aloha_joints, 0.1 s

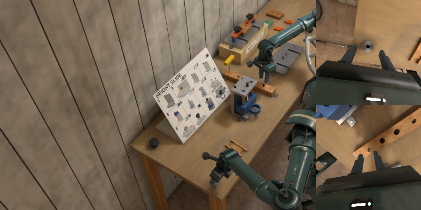R joints 106 43 -111 109 -81 78 -7, 433 -175 97, -1 0 -100, 94 -35 0, 30. L joints 87 108 -98 128 -103 64 22, 322 443 60, 31 -1 -95, -1 -100 0, 66. Torso joints 332. Base. Camera -235 1193 1531, 52 -46 -72, -77 -62 -15
[1.518, 1.887, -1.714, 2.237, -1.794, 1.110, 0.387, 0.60, 1.857, 0.747, -1.933, 1.895, -1.418, 1.357, -0.122, 0.28, 0.332, 0.000, 0.000, 0.000]

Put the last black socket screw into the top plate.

[1.518, 1.886, -1.714, 2.238, -1.795, 1.110, 0.388, 0.60, 1.844, 0.752, -1.938, 1.897, -1.431, 1.346, -0.145, 0.28, 0.332, 0.000, 0.000, 0.000]
